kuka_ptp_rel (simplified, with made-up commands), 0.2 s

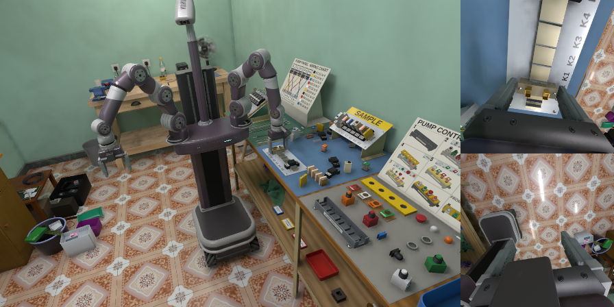R joints 60 14 14 108 0 45 -60, 241 -497 141, 0 0 -100, 0 -100 0, 94. L joints 39 1 41 127 0 12 140, 235 329 27, 0 0 -100, -2 -100 0, 82. Torso joints 632. Base. Camera 1386 -256 776, -83 22 -51, 31 94 -10

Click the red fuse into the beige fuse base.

L: PTP_REL {A1 0.40, A2 -2.92, A3 -2.87, A4 1.45, A5 -0.05, A6 4.34, A7 -0.35}
